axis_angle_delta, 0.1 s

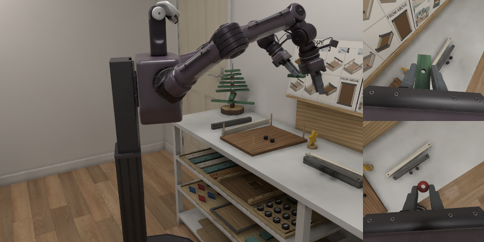R 605 -331 385, 34 -6 -94, -17 -98 0, 22. L 679 -3 388, 54 -45 -71, -64 -77 0, 29. Base. Camera -64 -1439 668, 13 94 -30, 99 -15 -4

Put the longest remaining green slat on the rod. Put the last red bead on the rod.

right position: 0.0 -0.1 0.0; gripper: 0.0
left position: 0.0 0.0 0.0; gripper: 0.0
base: 0.0 0.1 0.2
